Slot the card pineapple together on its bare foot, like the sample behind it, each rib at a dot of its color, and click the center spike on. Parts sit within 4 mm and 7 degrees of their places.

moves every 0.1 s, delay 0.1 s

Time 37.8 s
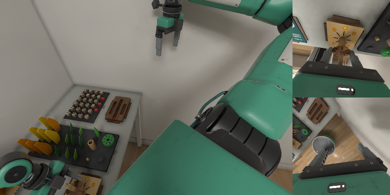C546 R522568389501600499567500574110e605524347 L435647276544589493517499599058e358569209

hold
L500500499
hold
L500500499500500500508
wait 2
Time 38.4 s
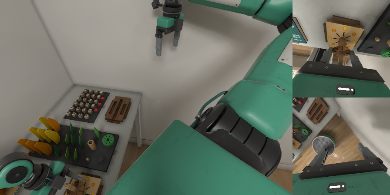C546 R522568389501600499567500574110e604524347 L435647276544589493517499598059e358569209

L500499498
hold
hold
hold
L494494500
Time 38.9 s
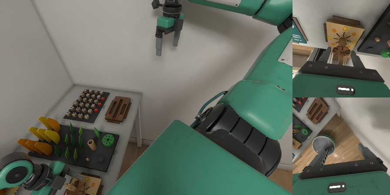C546 R522568389501600499567500574110e604524347 L435647276544589493517499599066e358569209

L486488502
L479482503
L477479506
L481480517
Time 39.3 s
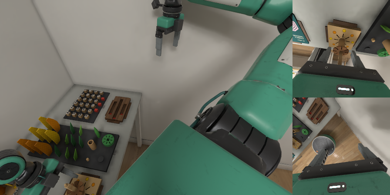C546 R522568389501600499567500574110e604524347 L430643277544589493517499598066e357567206

L489483531e505490524
L500489546
L510496555500500500476
L516502556
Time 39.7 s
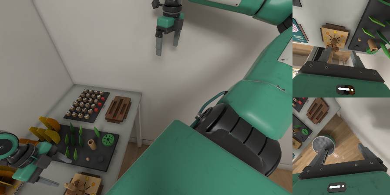C546 R522568389501600499567500574110e605524347 L425636290544589493517499598066e359563214

L518506553500500500500
L518509549e526509550
L517512541
L512513526
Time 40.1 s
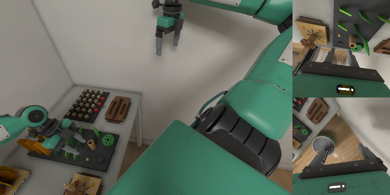C546 R522568389501600499567500574110e604524346 L432638314545589492518500598042e368566236

L506511513
L502506504
hold
hold
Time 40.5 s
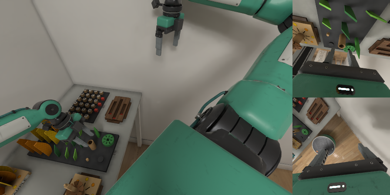C546 R522568388501600499567500574110e604524346 L435642322545589492518500598042e373570244

hold
L500506498
L499513498
L499516498
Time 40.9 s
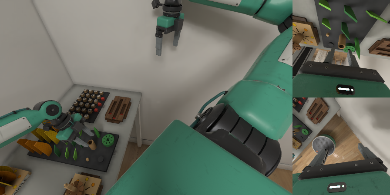C546 R522568389501600499567500574110e604524346 L435644322544589493517500598042e373571244

L500515499
L500511499
L500506498
L500502498
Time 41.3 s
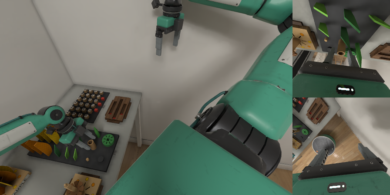C546 R522568389501600499567500574110e604524346 L435650322545589493517500598042e374575244

hold
L500499499500500500482
hold
hold
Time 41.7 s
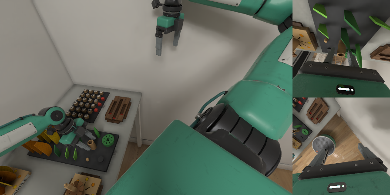C546 R522568389501600499567500574110e604524346 L435651322545589493517500598036e374575244

hold
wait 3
L501491498
L501481498
L500469497e497481500
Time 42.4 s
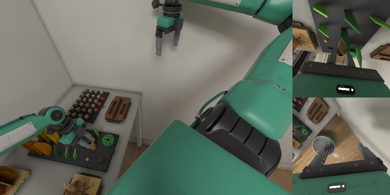C546 R522568389501600499567500574110e604524346 L435651322545589492517500598026e374575244

L499460495e495476497
L500450488e491472490
L501446478e487469483
L500447470
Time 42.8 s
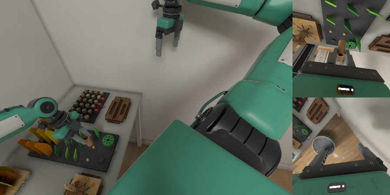C546 R522569389501600499567500574110e605525346 L435634319544589493517500598026e371566241

L500451462
L500455456
L500462450
L500472446e486482459
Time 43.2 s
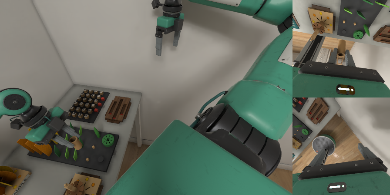C546 R522568389501600499567500574110e604524347 L435612304544589493517499599026e364552228

L501482443
L501500450
L500516460
L500525477
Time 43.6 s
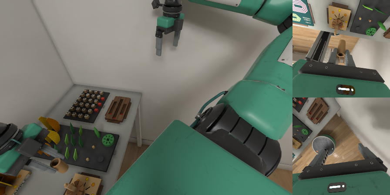C546 R522568389501600499567500574110e604524347 L436605282544590493517499599026e358547210

L500526490
L500520497
L501511498
L501504498
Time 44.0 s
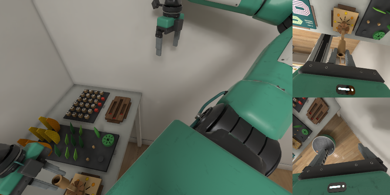C546 R522568389501600499567500574110e604524347 L436615276545589493517500598026e357553205

L500501498
hold
hold
L500502499
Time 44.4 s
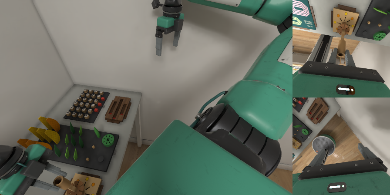C546 R522568389501600499567500574110e604524347 L436617276544589493517500598026e357554206

L500506499
L499511499
L499516499e501506504
L500525498
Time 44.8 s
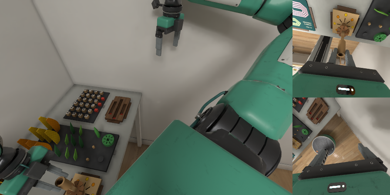C546 R522568389501600499567500574110e604524347 L435620276544589492517500598026e357555206

L500531498
L500529499
L500521499
L500514498
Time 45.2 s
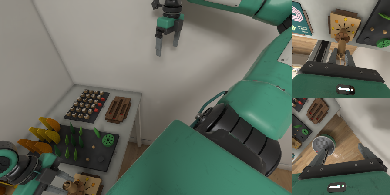C546 R522568389501600499567500574110e605524347 L436633276545589492518500598026e357562207

L500508498
hold
L500500499
hold
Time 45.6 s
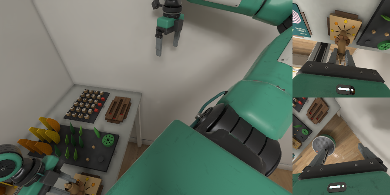C546 R522568389501600499567500574110e604524347 L435636276545589493517500598026e357564207

hold
L500499499500500500510
hold
hold
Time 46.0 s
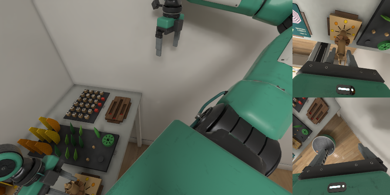C546 R522568389501600499567500574110e604524347 L435636276545589492517500598036e357564208

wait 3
L493494500
L485487502
L477481503
L471478506501502501500e498486492
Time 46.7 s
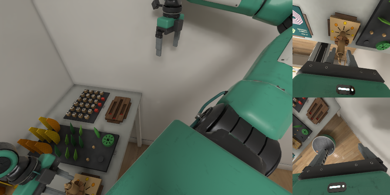C546 R522568389501600499567500574110e604524347 L432633276545589492517500598036e357563206

L463480515502516505500e502483510
L458484523503531509500e506484528
L459490528505540511500e509487536
L463495528507543511477e510490534
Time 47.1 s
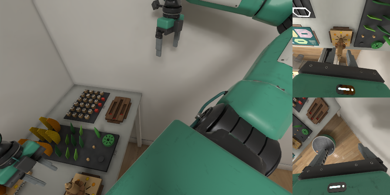C546 R522569389501600499567500574110e605525347 L417625283536592486540499592036e357557209

L466498527509544510500e509493528
L468500528511545509500e507494520
L469502530513545507500e505500514
L469504533513544504500e503505509
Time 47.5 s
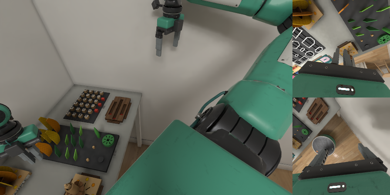C546 R522568389501600499567500574110e605524347 L401624296510598483588499548013e361553220

L469507535512541502500e503507509
L471510535511535501500e503510509
L480511525507521501500
L489510513
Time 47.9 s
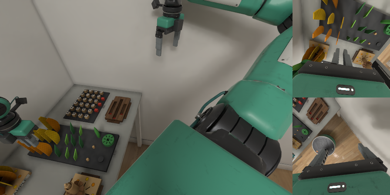C546 R522568389501600499567500574110e605524347 L388627311500600498599499489013e362555224

L495506505502502500500
L499502500
hold
hold
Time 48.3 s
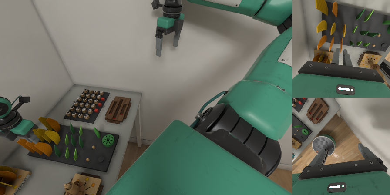C546 R522568389501600499567500574110e605524347 L384630315500600501598500482013e362558225

L501506499
L502513499
L501515499
L500514499
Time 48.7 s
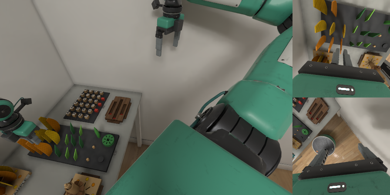C546 R522568389501600499567500574110e605524347 L385633315500600501598500482013e363559225

L500511498
L500506498
hold
hold
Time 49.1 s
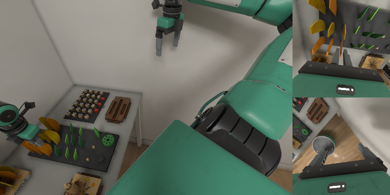C546 R522568389501600499567500574110e605524347 L385638315500600501598500482013e363562226

L500499499500500500487
hold
hold
hold
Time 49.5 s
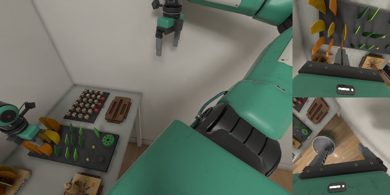C546 R522568389501600499567500574110e605524347 L385638315500600501598500482002e363562226

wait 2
L501490498
Re498499501 L501479498e500487501
L505464498500501500500
L511454497500503500500
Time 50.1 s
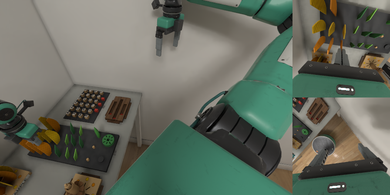C546 R522568389501600499567500574110e605524347 L385633315500600501598500482002e363559225

L524452494500508500500
L538455490499513500500e504475504
L550466487499516500500e506478508
L557479486500517499500
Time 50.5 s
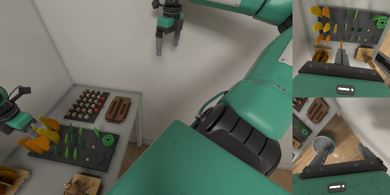C546 R522568389501600499567500574110e605524347 L395614313500600501596501471002e363549225

L560490484500519499500
L559498482500520499500
L560506480500520499500e511499521
L559511478500520500500e513501524
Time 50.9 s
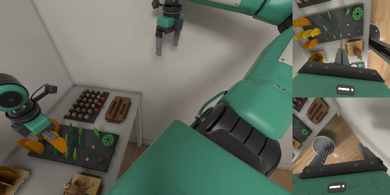C546 R522568389501600499567500574110e604524347 L421608306500600501584500445002e366545231

L556518475500519500500e512510524
L550525472500517499500e510515521
L534531468500513499500
L517535465500510500500
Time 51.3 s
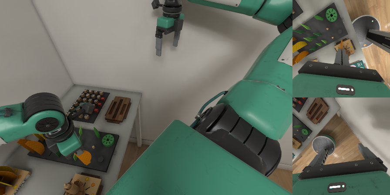C546 R522569389501600499567500574110e604524347 L445617296500600501565501424002e371548241

L498530470500506500500
L486522477
L486512485
L491506492
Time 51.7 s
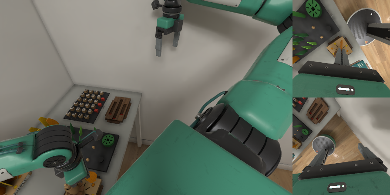C546 R522569389501600499567500574110e604524347 L446630284500600501557501418002e368556237

hold
hold
hold
L500499498
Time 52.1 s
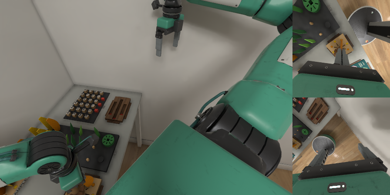C546 R522569389501600499567500574110e604524347 L444632282500600500557500418002e367557235

hold
hold
L499500498
L498502497
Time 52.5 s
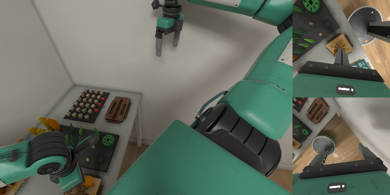C546 R522569389501600499567500574110e604524347 L444632282500600500557500418002e367557235

L497503496
L496502496
L496501495
L496501495
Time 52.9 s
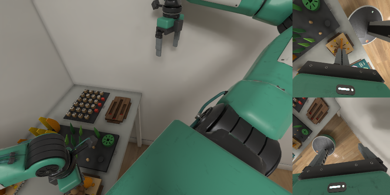C546 R522569389501600499567500574110e604524347 L443633281500600501557500418002e366558233

L495501495
hold
hold
hold
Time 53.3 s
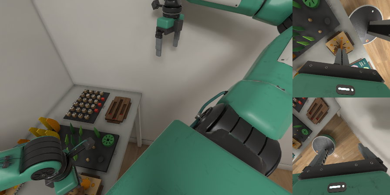C546 R522569389501600499567500574110e604524347 L441633280500600501557500418002e365558231

hold
L499500499
L498502498
L499504498
L500505499
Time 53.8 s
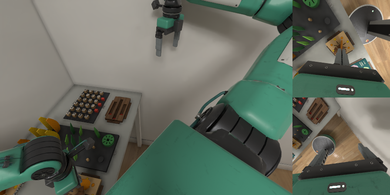C546 R522569389501600499567500574110e604524347 L441634280500600500557500418002e365558231

L500506499
L500506499
L500505498
L500505498
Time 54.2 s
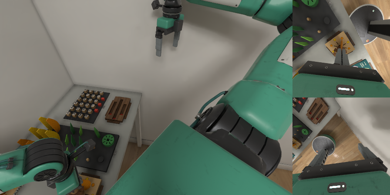C546 R522569389501600499567500574110e604524347 L441636280500600500557500418002e365560231

L500505498
hold
hold
L500501499500500500509
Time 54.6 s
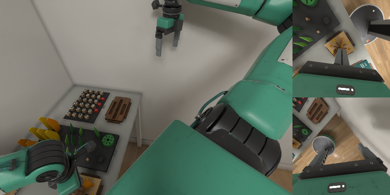C546 R522569389501600499567500574110e604524347 L441638280500600501557500418002e365561231

L499500499500500500510
L500500499500500500507
hold
hold
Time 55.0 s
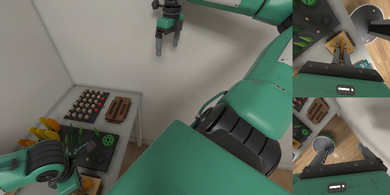C546 R522569389501600499567500574110e604524347 L441638280500600500557500418010e365561231

hold
hold
hold
Re499499500 L500489498e500490500
L499477499
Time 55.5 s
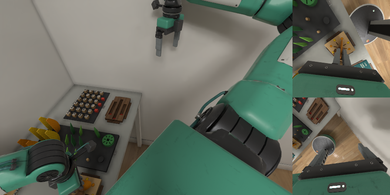C546 R522569389501600499567500574110e604524347 L441637280500600500557500418008e365561231

L495464503500498500500
L489456509500495500500
L476460522500490500500
L463469533500485500500
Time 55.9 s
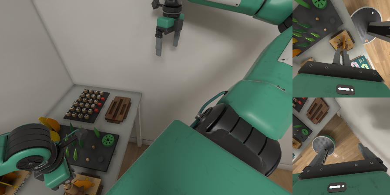C546 R522568389501600499567500574110e604524347 L437621284500600501562501421008e364551229

L455483540500480500500e499492495
L452495543500477500505e501497501
L452504544500476500500e502504506
L452510543500475500500e504508511
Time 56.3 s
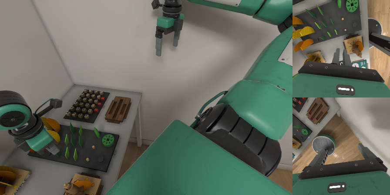C546 R522568389501600499567500574110e604524347 L418615302500600500583500444013e364547226

L453515543501476501500
L454518542501479501500
L458521538501483501500
L463523532501488501500e510516520
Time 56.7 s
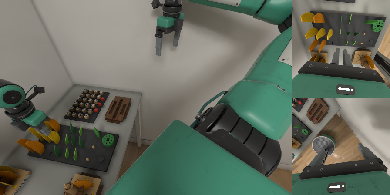C546 R522568389501600499567500574110e604524346 L397621320501600500597499475013e366552232

L475520522501494501500
L486515512
L495508504
hold
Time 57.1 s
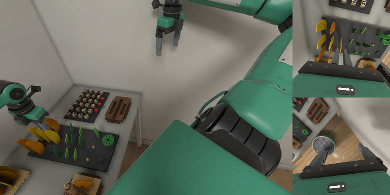C546 R522568389501600499567500574110e605524346 L387629329501600500598499482013e369557238

hold
hold
L500506499
L500512499
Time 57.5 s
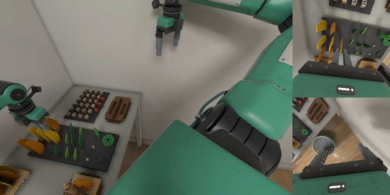C546 R522568389501600499567500574110e605524346 L387630329500600500598500482013e369558239

L501515499
L501515499
L500511498
L500506498
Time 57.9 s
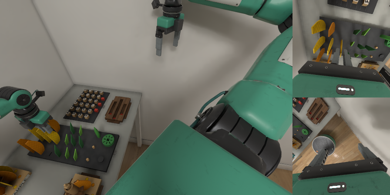C546 R522568389501600499567500574110e605524346 L387637329500600500598500482013e370562239

hold
hold
L500499499500500500487
hold
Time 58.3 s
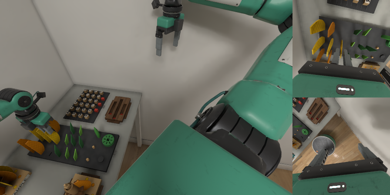C546 R522568389501600499567500574110e605524346 L387638329500600500598500482013e370563239

hold
hold
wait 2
L500489498
L502478498e499488500
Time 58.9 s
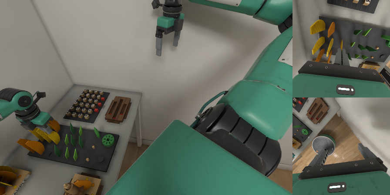C546 R522568389501600499567500574110e605524346 L387637329500600500598500482002e370563239

L509465495e499480498
L518457490e498475495
L534460482e498478495
L548472474e498483494
